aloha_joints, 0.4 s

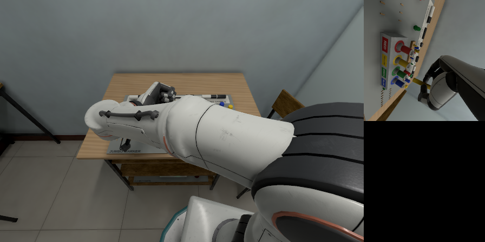R joints -70 6 116 -97 96 6, 425 282 989, 43 -83 -37, 84 51 -18, 0, tips 25 52 154, 26 81 156, 9 64 89, -14 60 80, -31 59 73. Torso joints 374. Camera 14 177 1435, 61 16 -77, 26 -97 0
[-1.225, 0.101, 2.016, -1.695, 1.673, 0.100, 0.00, 0.025, 0.052, 0.154, 0.026, 0.081, 0.156, 0.009, 0.064, 0.089, -0.014, 0.060, 0.080, -0.031, 0.059, 0.073, 0.374]

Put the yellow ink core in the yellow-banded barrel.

[-1.296, 0.319, 1.902, -1.938, 1.978, 0.159, 0.00, 0.025, 0.056, 0.152, 0.026, 0.077, 0.154, 0.009, 0.063, 0.089, -0.015, 0.060, 0.080, -0.031, 0.059, 0.072, 0.374]
